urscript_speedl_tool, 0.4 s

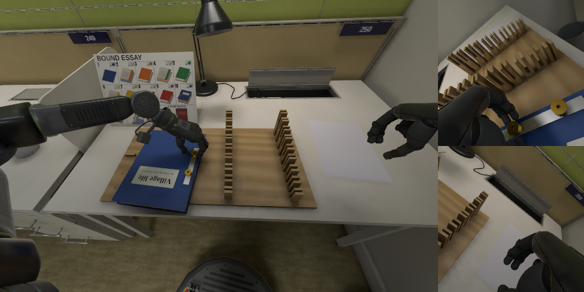R 357 285 230, 0 100 0, 5 0 100, 30, tips 15 25 124, 24 69 125, 7 69 126, -10 40 66, -21 39 59. L -106 438 344, 0 100 -1, -100 0 -1, 25, tips 15 -27 124, 24 -67 125, 6 -67 125, -10 -41 60, -22 -40 54. Base. Head 13 40. Camera 500, -3 76 65, 100 4 0

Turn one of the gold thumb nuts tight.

speedl(in_tool([-0.001, 0.000, 0.001, 0.00, 0.00, 0.00]), a=5) # right
rq_move(176) # right
set_thumb([0.000, 0.000, 0.000]) # right
set_index([0.000, 0.000, 0.000]) # right
set_middle([0.000, 0.000, 0.000]) # right
set_ring([0.000, 0.000, 0.000]) # right
set_little([0.000, 0.000, 0.000]) # right
speedl(in_tool([0.000, 0.000, 0.000, -0.02, 0.00, -1.27]), a=5) # left
rq_move(185) # left
set_thumb([0.000, 0.000, 0.000]) # left
set_index([0.000, -0.002, 0.001]) # left
set_middle([0.000, 0.000, 0.000]) # left
set_ring([0.000, 0.002, 0.010]) # left
set_little([0.000, 0.001, 0.007]) # left
set_base([0.000, 0.000, 0.000])
set_head([0.00, 0.00])
